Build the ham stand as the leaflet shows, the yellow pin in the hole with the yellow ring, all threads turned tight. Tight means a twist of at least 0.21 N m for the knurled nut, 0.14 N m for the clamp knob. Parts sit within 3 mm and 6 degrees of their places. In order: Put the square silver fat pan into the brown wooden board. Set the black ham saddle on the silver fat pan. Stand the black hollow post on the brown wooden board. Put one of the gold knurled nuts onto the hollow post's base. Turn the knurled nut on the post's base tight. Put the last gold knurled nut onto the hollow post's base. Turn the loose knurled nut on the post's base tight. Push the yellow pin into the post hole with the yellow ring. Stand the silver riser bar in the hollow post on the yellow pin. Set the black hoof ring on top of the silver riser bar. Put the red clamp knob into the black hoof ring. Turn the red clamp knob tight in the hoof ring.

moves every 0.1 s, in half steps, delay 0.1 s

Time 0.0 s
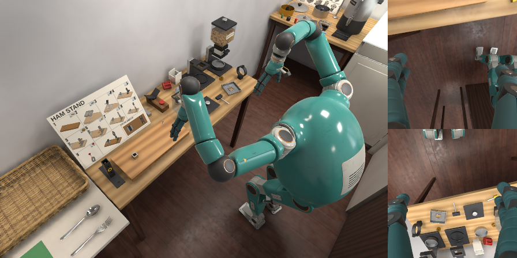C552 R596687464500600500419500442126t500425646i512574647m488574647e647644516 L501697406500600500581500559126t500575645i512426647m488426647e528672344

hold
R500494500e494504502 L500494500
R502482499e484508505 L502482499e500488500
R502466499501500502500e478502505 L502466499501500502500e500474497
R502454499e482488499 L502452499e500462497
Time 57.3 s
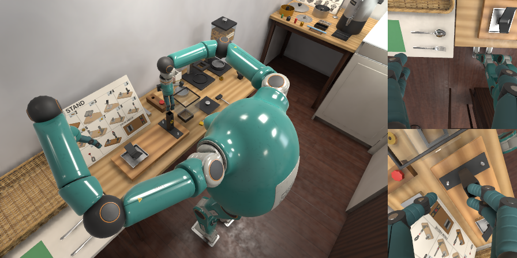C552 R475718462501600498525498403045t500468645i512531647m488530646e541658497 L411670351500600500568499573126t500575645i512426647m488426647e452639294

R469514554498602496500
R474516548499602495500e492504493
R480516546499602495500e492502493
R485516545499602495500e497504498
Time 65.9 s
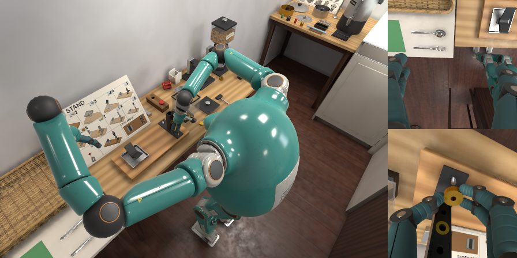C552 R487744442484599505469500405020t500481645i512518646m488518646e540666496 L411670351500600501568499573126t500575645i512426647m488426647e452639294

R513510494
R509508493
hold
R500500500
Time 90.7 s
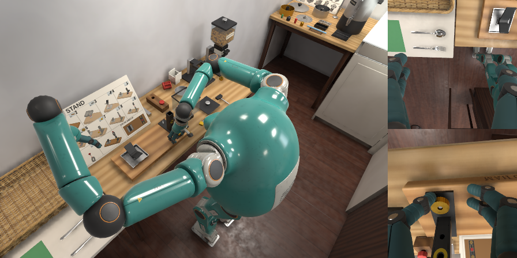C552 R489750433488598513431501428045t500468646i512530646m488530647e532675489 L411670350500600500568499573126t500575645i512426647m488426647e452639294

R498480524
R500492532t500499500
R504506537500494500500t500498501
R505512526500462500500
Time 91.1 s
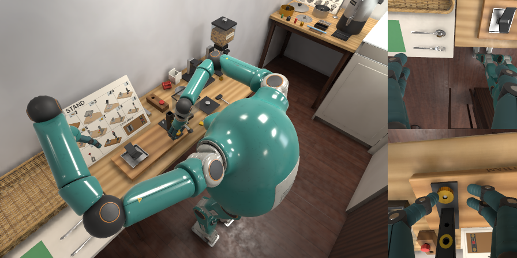C552 R489746437487598513431500428042t500471645i512530646m488530647e535672492 L411670351500600501568499573126t500575645i512426647m488426647e452639294

R503512511500430500500
R501510503500414500500
R499510502500410500500e519480516
R499510502500410500500
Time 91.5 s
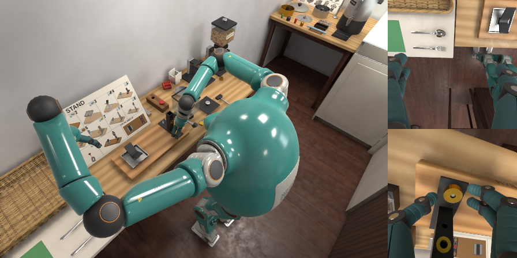C552 R490749440484598506468500405044t500469646i512530646m488530647e540671496 L411670351500600501568499573126t500575645i512426647m488426647e452639294

R499508502500418500500
R500506500500448500500
hold
hold
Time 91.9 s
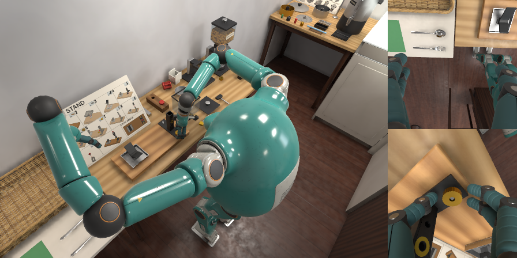C552 R490751440483599496524500403044t500469646i512530646m488530647e543668498 L411670351500600500568499573126t500575645i512426647m488426647e453639294

hold
R498500496500536500500
R495500493500574500500
R493500489500588500500
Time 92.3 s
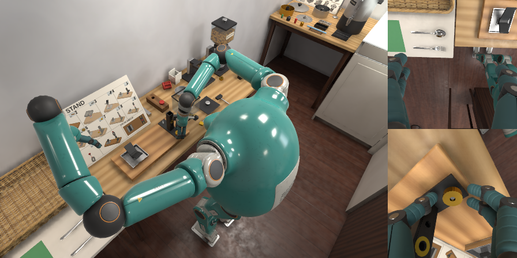C552 R489751440483599498514500401044t500469646i512530646m488530647e542669498 L411670351500600500568499573126t500575645i512426647m488426647e453639294

R493500489500588500500
R492500490500588500500e473518475
R492500490499584502500e475516476
R501500487500552500500
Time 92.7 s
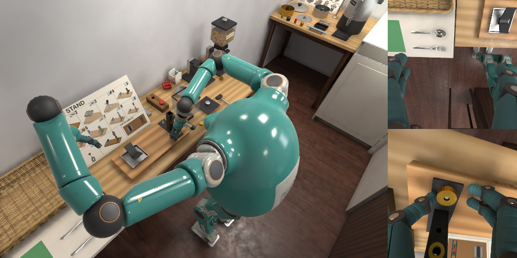C552 R488750438485598509450500413044t500468646i512530646m488530647e537674493 L411670351500600500568499573126t500575645i512426647m488426647e453639294

R508500482498518499500
R506500478t500503499
R504498477t500504499
R505490484t500505499
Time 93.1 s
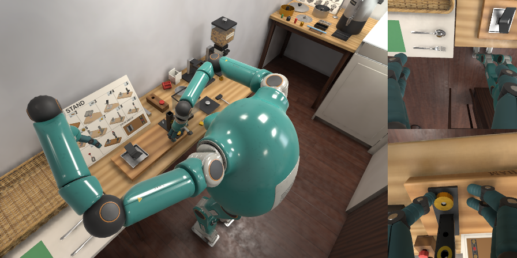C552 R489751435488599512431500428047t500466646i512530646m488530647e534676490 L411670351500600500568500573126t500575645i512426647m488426647e452639294

R506482494
R502478508t500504499
R497480521
R498494531t500499500
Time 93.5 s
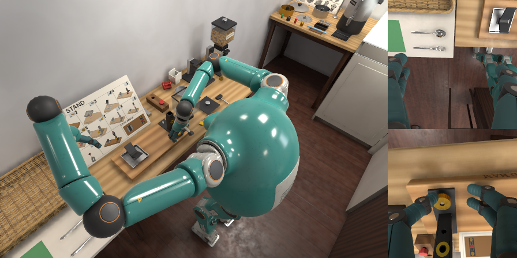C552 R489747434487598512431500427042t500471645i512530646m488530647e534674490 L411670350500600501568499573126t500575645i512426647m488426647e452639294

R503506534500494500500
R505512524502462501500t500498501
R501510510502430501500
R501510503500414500500
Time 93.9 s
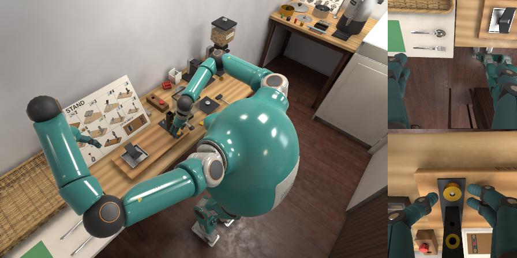C552 R490748440485598510446500416043t500469645i512530646m488530647e539672495 L411670351500600500568499573126t500575645i512426647m488426647e452639294

R499510502500412500500e519482516
R501510503500410500500e515480514
R499508502500416500500
R500506500500448500500
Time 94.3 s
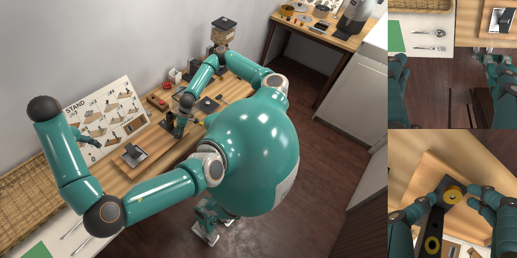C552 R490750441483598500502500400044t500469646i512530646m488530647e542669498 L411670351500600501568499573126t500575645i512426647m488426647e453639294

R499500502
hold
R501500498500500500500
hold
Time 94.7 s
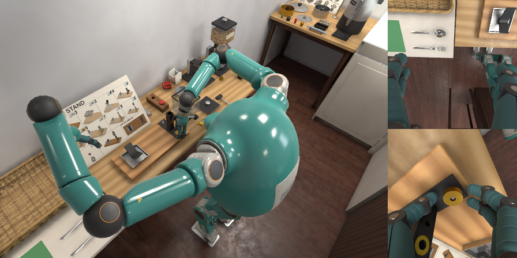C552 R490750441483598496524500403044t500469646i512530646m488530647e543668499 L411670351500600501568499573126t500575645i512426647m488426647e452639294

R500500500
Rt500505500i500496500m500495500
R500500500
Rt500505500i500496500m500495500
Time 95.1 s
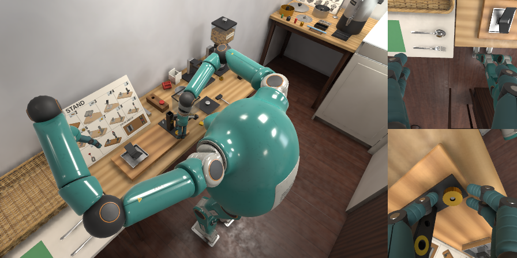C552 R490750441483598496524500403037t500473646i512527646m488526646e543668499 L411670351500600500568499573126t500575645i512426647m488426647e452639294

Rt500506500i500496500m500495500
R501500498500502500500t500505500i500496500m500495500
Rt500505500i500496500m500495500
Rt500501500i500496500m500495500
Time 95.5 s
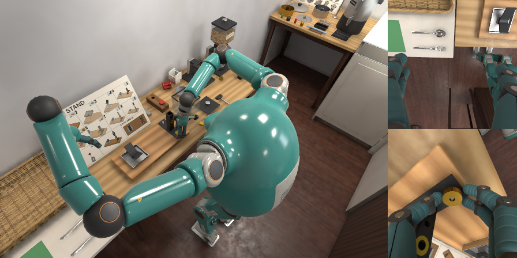C552 R490750440483598496524500403028t500477646i512523646m488521646e543669499 L411670351500600500568499573126t500575645i512426647m488426647e452639294

Ri500496500m500495500
R500500500500502500500i500496500m500495500
Ri500496501m500501500
R500500500500526500500i500496500
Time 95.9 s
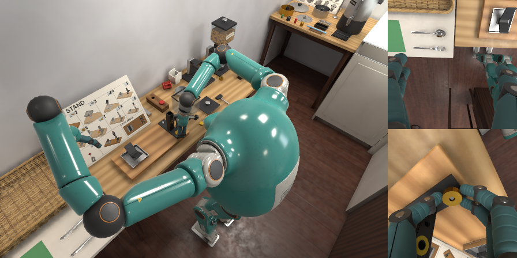C552 R490750440483598496523500403025t500477646i512519646m488518647e543669499 L411670351500600500568499573126t500575645i512426647m488426647e452639294

R501500498500570500500i500495500
R499500497500602500500t500506498i500497499m500495499
R498500496500614500500t500517494i500490496m500486496
R497500498500616500500t500525489i500485493m500480492e475524476
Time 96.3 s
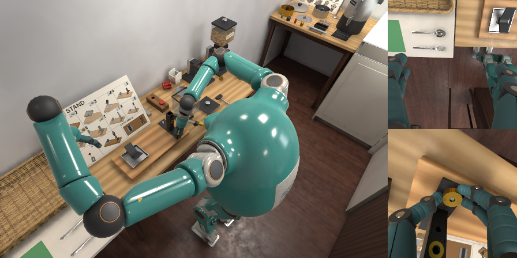C552 R490750440484598506468500405022t500478646i512515646m488519647e541672497 L411670351500600500568499573126t500575645i512426647m488426647e452639294

R496500500500616500500t500520492i500487495m500483494
R497500501500616500500t500521490i500486494m500481492
R496500502500618500500t500523489i500484493m500479491
R498500503500592500500t500525488i500482492m500476490
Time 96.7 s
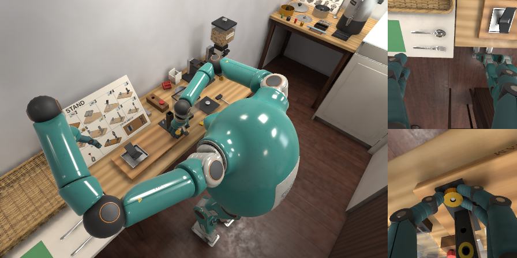C552 R490750440493598516407500462019t500481645i512515646m488519647e536678491 L411670350500600501568499573126t500575645i512426647m488426647e452639294

R500500504500546500500
hold
hold
Rt500519492i500486495m500482493
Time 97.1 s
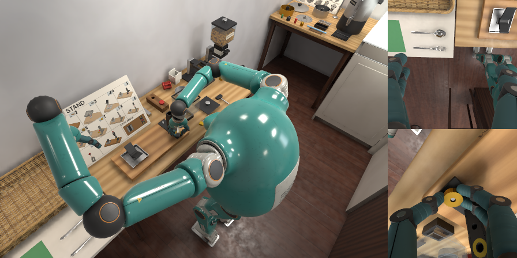C552 R489750439498598517400500493020t500480645i512515646m488519647e534682489 L411670350500600501568499573126t500575645i512426647m488426647e452639294

Rt500507497i500495498m500494498
R501500505500498500500t500499500i500501500m500501500
R501500505500490500500t500498500i500502500m500502500
R502500504501450498500t500497500i500503500m500503500e506480510
R504500505503408499500t500496500i500503500m500503500
R504500505502388501500t500492500i500510500m500506500
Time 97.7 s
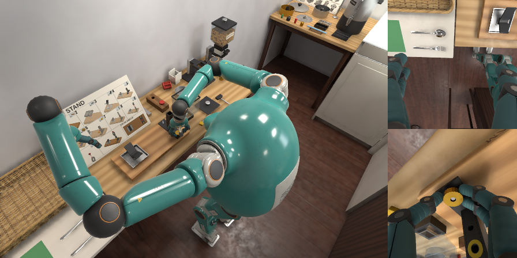C552 R489750440494598517405500468026t500477645i512519646m488522647e535680490 L411670351500600501568499573126t500575645i512426647m488426647e453639294

R503500502500384500500t500495501i500511500
R501500503500384500500t500497500i500507500e522466527
R501500503500384500500i500502500
R501500503500386500500
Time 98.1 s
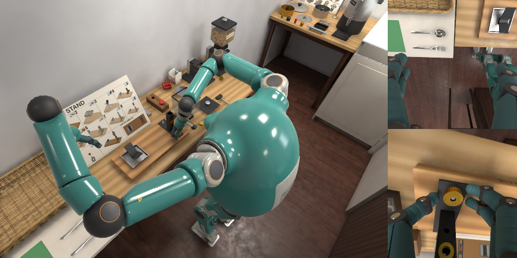C552 R490751440483598505473500404040t500471645i512528646m488527647e541672497 L411670351500600500568499573126t500575645i512426647m488426647e452639294

R499498502500392500500
R499500502500430500500
hold
R500500500
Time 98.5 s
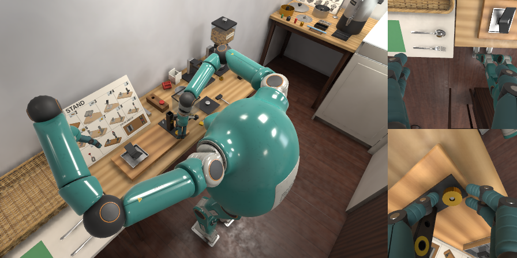C552 R490750441483598496524500403040t500471645i512528646m488528647e543669499 L411670351500600501568499573126t500575645i512426647m488426647e452639294

hold
Rt500503500i500497500m500496499
Rt500504500i500495500m500494499
Rt500504500
Rt500504500i500495500m500495500
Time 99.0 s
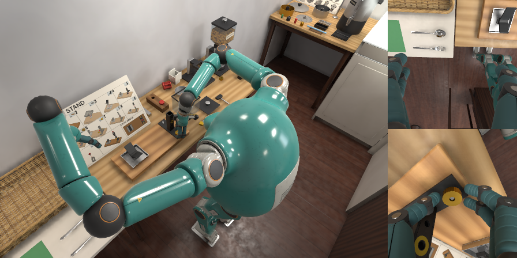C552 R490750440483598496524500403033t500474645i512525646m488524646e543669499 L411670351500600500568499573126t500575645i512426647m488426647e452639294

Rt500504500i500495500m500496500
R500500500500502500500t500504500m500496500
Rt500499500i500495500m500496500
Ri500495500m500501500
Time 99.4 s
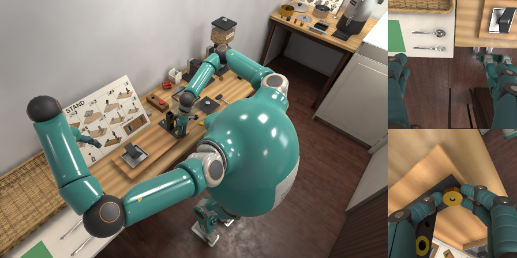C552 R490750441483598496523500403025t500477645i512520646m488520646e543669499 L411670351500600500568499573126t500575645i512426647m488426647e452639294

R501500498500502500500m500501500
R500500500i500500499m500499500
R500500500500506500500t500508498i500495498m500493498
R500500500500538500500t500514496i500491497m500489497
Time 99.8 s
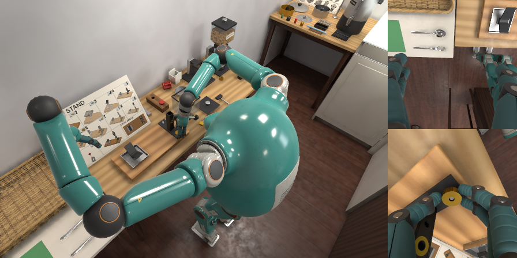C552 R490750440483598496522500402026t500476645i512517646m488519647e543669499 L411670351500600500568499573126t500575645i512426647m488426647e452639294

R501500498500576500500t500514496i500490497m500489497
R499500497500596500500t500515494i500489496m500487495e480518483
R499500497500602500500t500518493i500487495m500485494
R498500499500606500500m500484494
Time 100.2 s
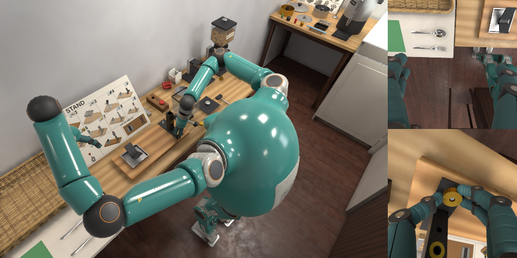C552 R490750440483598506467500406021t500479645i512515646m488518646e541672497 L411670351500600500568499573126t500575645i512426647m488426647e452639294

R498500499500606500500t500519493i500486495m500483494
R498500499500606500500t500520492i500485494m500482493
R499500502500602500500t500522490i500483493m500479492e483520478
R498500503500566500500t500524488i500482492m500477490
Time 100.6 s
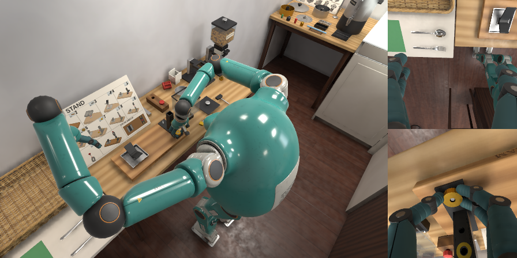C552 R490750439492598516410500457019t500480645i512513645m488518647e536678492 L411670350500600501568499573126t500575645i512426647m488426647e452640294

R500500504500526500500i500483493m500476490
R501500505
Rt500524489
R501500505500504500500
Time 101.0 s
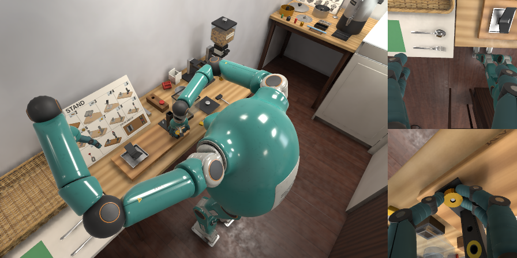C552 R489750439495598517403499475019t500480644i512513645m488519647e534680490 L411670350500600501568499573126t500575645i512426647m488426647e452639294

R501500505500518500500
R500500507500532500500
R500500507501528498500
R500500507
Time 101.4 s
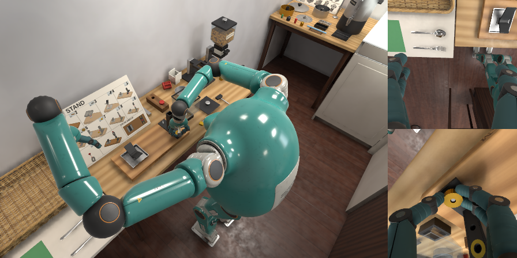C552 R489750439497599517401499489018t500481644i512512645m488519647e534681489 L411670350500600501568499573126t500575645i512426647m488426647e452639294

Ri500486494m500475489
hold
Rt500519492i500489496m500479492
Rt500507497i500496498m500492497
Rt500499500i500501500m500501500
R501500510502498501500t500498500i500502500m500502500
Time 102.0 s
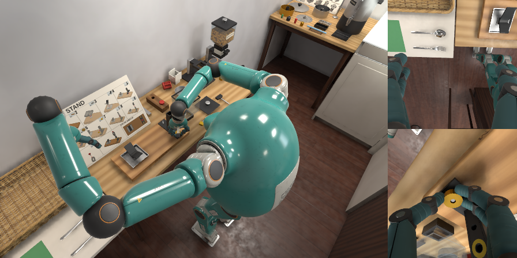C552 R489750439498598517400500493020t500480644i512513646m488521647e534681489 L411670350500600501568499573126t500575645i512426647m488426647e452639294

R501500510502492501500t500497500i500502500m500502500
R502500508500456500500t500496500i500503500m500503500
R503502506501412498500t500492501i500511500m500506500
R504502505503390499500t500494501i500513500
